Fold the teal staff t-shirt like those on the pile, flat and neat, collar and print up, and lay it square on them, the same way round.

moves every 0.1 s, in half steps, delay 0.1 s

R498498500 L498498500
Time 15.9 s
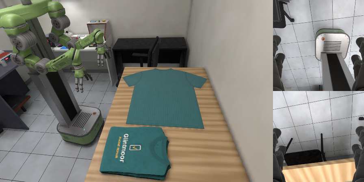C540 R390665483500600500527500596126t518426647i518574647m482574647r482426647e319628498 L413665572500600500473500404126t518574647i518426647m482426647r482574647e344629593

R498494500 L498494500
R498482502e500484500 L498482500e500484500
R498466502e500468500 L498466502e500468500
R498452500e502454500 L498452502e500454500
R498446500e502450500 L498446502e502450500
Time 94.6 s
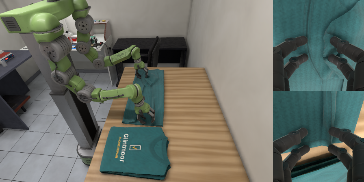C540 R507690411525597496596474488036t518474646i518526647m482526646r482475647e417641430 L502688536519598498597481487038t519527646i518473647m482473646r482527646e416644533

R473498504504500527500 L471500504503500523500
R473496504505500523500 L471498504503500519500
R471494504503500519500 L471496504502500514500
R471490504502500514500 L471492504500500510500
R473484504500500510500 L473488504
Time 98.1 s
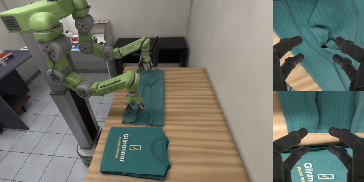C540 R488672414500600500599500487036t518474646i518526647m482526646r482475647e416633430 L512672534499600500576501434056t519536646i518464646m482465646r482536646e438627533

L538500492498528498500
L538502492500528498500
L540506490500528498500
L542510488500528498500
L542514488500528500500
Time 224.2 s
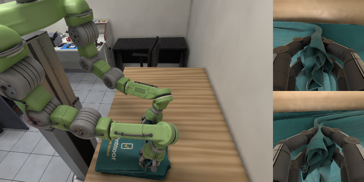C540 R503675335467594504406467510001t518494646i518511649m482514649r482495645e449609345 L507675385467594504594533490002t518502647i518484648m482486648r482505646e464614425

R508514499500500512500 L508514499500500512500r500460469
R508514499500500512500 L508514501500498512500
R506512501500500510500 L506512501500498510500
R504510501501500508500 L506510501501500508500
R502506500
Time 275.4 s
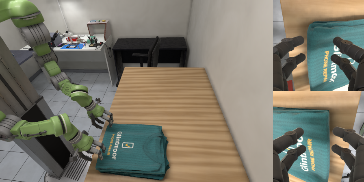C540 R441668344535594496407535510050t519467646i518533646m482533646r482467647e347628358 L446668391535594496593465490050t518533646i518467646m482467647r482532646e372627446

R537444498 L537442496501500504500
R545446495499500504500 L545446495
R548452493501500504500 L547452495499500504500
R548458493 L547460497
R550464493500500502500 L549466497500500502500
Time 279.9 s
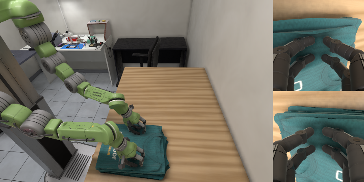C540 R492679339543590495410543509013t519485647i518514647m482514647r482486646e388617353 L496679384543590495589456491012t518515647i518486647m482486646r482514646e404620429

Li500499500
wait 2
R498502502 L498500502
L498502502
R500502500 L502502500
R504500501 L504500501
R506500501 L506500501i500498501
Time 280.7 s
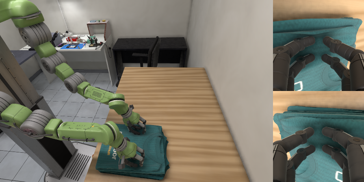C540 R492679339543590495410543509013t519485647i518514647m482514647r482486646e389616353 L497679384543590495589456491013t518515647i518486646m482486646r482514646e404620429

R508498501 L506500499
R508498499 L506500499m500499501
R508498499 L506500501
R506500499 L506500501
R506498501 L506498501
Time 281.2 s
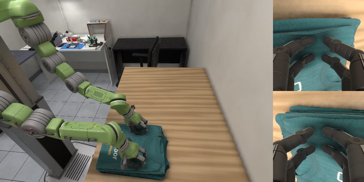C540 R495679339543590495410543509013t519485647i518514647m482514647r482486646e392614352 L499679384543590495590456491014t518515647i518485647m482485647r482514646e406619428

L504498501m500501500
R500498500m500500499 Li500501500
Li500501500
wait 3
Ri500501499m500501501
hold
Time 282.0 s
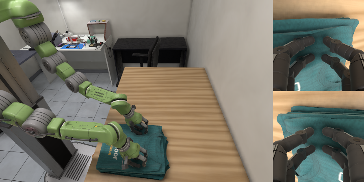C540 R496679339543590495410543509014t519485647i518515646m482515647r482486646e392614352 L499679384543590495590456491013t518515647i518485647m482486647r482514646e406618428

Rm500500501 Lm500500499
hold
hold
Ri500499501
Li500501499
hold
hold
Lm500499501
hold
Li500499501
hold
Rm500500499
hold
hold
hold
Lm500501500
Rm500500501
hold
hold
hold
hold
hold
Ri500501500 Li500499500m500499500
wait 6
R498502502 L498502502
R498506502i500500499 L498504500
R502504500 L502504500
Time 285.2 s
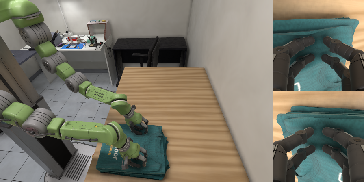C540 R496680339543590495410543509013t519485647i518515646m482514647r482486646e392614352 L499680384543590495589456491013t518515647i518486646m482486646r482514646e406618428

R506502499 L504502501i500499501
R508500499i500500501 L506502501
R508500499 L508502501
R508500499 L508500501
R506502501 L508500499
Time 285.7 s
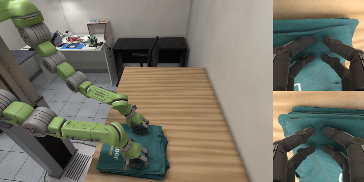C540 R498680338543590495410543509014t519485647i518515647m482514647r482486646e395612352 L501680384543590495590457491014t518515647i518485647m482485646r482514646e408617427

R508500501 L508502501
R508500501 L508502501
hold
Rm500500499
R500500500
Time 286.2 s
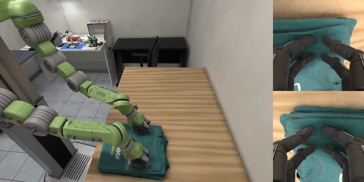C540 R499680338543590495410543509013t519485647i518515647m482515646r482486646e396611352 L502680383543590495590457491013t518515647i518486647m482485647r482514646e409616426

hold
Rm500501500 Li500501500
Rm500501501 Lm500500501
hold
hold
Ri500499500 Lm500501500
hold
hold
Rm500500501
hold
Rm500499501
Ri500501501
Li500499500
Lm500500499
Ri500501500m500500499
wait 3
R500492500t500498500i500504500m500503500r500497500 L500492502t500503500i500497500m500496501r500504500
R498484502t500492500i500511500m500510500r500491500 L500484502t500508500i500490500m500489501r500509500
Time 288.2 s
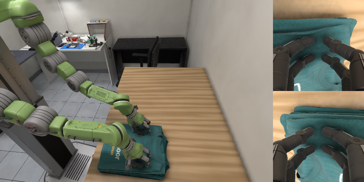C540 R499680338543590495410543509014t519485647i518515647m482515646r482485646e396611352 L502679383543590495590457491014t518515647i518485646m482485646r482514647e409616427

R498478502t500487500i500518500m500518500r500486500 L500478502t500514500i500482500m500482500r500514500
R496474501t500483500i500520500m500520500r500483500 L498474502t500517500i500479500m500481500r500517500
R494472501t500482500i500518500m500519500r500481500 L494470501t500518500i500481500m500482500r500519500
R494470501t500482500i500516500m500517500r500481500 L492470501t500518500i500483500m500483500r500519500
R492470501t500482500i500517500m500517500r500481500 L493470503t500518500i500484500m500483500r500520500
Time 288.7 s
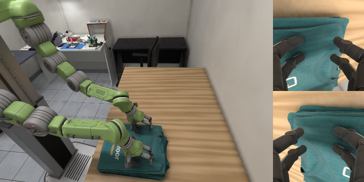C540 R499673338543590495410543509061t519462647i518539647m482539646r482463647e395611352 L502673384543590495589456491062t518539647i518461647m482462647r482537647e408616427

R492466501t500482500i500518500m500518500r500481500 L493468503t500518500i500483500m500482500r500520500
R490464500t500482500i500519500m500518500r500481500 L491464503t500518500i500482500m500481500r500519500
R488460500t500486500m500514500r500485500 L487462504t500513500i500486500m500486500r500514500
R484456502 L483456504
R478456501 L479456505502500502500
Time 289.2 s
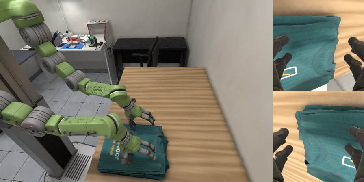C540 R496664338543590495410544509108t519438647i518561647m482562647r482438647e392612352 L500664384544590495589456491108t518562647i518438647m482438647r482562647e406616428

R476454500 L477454507
R474454498500500502500 L477454507
R474454498 L475456506
R474456498i500501500 L475456506500500502500
R474458500502500502500 L475458506
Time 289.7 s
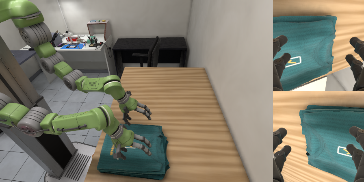C540 R490652338543590495410543509110t519437647i518562647m482563647r482437647e388612352 L493652386543590495590457491110t518563647i518437647m482438647r482563647e403615429

R471460502 L475460506
R471462502e496498499 L473462506e491486503
R471466502500500502500 L472466508502500502500
R471466502 L473466506
R469466503500500502500 L471468506500500502500
